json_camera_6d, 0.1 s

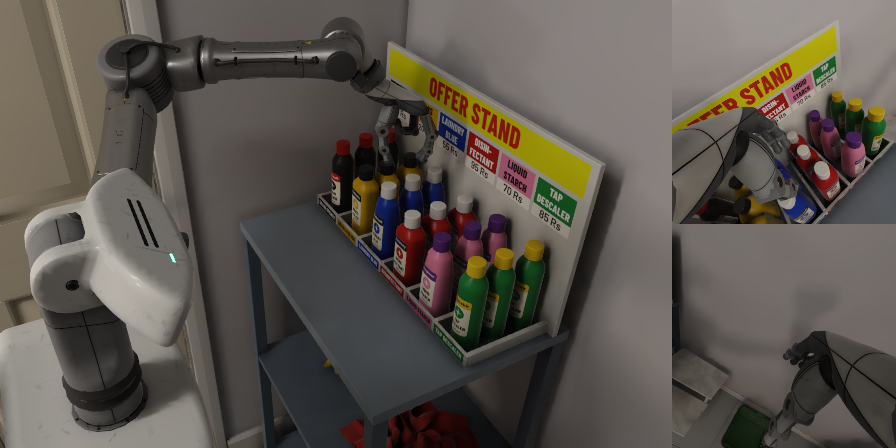R 386 224 362, -1 82 58, 89 -26 37, 104, tips 9 -10 133, 25 112 135, 7 113 135, -11 113 131. L 128 -126 1155, 4 91 41, -97 13 -19, 47, tips 13 -19 134, 26 -82 135, 7 -82 136, -11 -43 71. Base. Camera 826, 0 -82 -58
{"right": {"position": [0.386, 0.224, 0.362], "rotation": [-0.450, -0.518, 0.728, 0.893, -0.255, 0.370], "gripper": 0.104, "thumb": [0.009, -0.010, 0.133], "index": [0.025, 0.112, 0.135], "middle": [0.007, 0.113, 0.135], "ring": [-0.011, 0.113, 0.131]}, "left": {"position": [0.128, -0.126, 1.155], "rotation": [0.226, 0.391, -0.892, -0.973, 0.125, -0.192], "gripper": 0.047, "thumb": [0.013, -0.019, 0.134], "index": [0.026, -0.082, 0.135], "middle": [0.007, -0.082, 0.136], "ring": [-0.011, -0.043, 0.071]}, "base": [0.000, 0.000, 0.000]}

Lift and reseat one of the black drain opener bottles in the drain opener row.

{"right": {"position": [0.386, 0.224, 0.362], "rotation": [-0.450, -0.517, 0.728, 0.893, -0.256, 0.370], "gripper": 0.104, "thumb": [0.009, -0.010, 0.133], "index": [0.025, 0.112, 0.135], "middle": [0.007, 0.113, 0.135], "ring": [-0.011, 0.113, 0.131]}, "left": {"position": [0.123, -0.148, 1.200], "rotation": [0.476, 0.311, -0.822, -0.873, 0.282, -0.399], "gripper": 0.047, "thumb": [0.014, -0.019, 0.134], "index": [0.026, -0.082, 0.135], "middle": [0.007, -0.082, 0.135], "ring": [-0.011, -0.043, 0.072]}, "base": [0.000, 0.000, 0.000]}
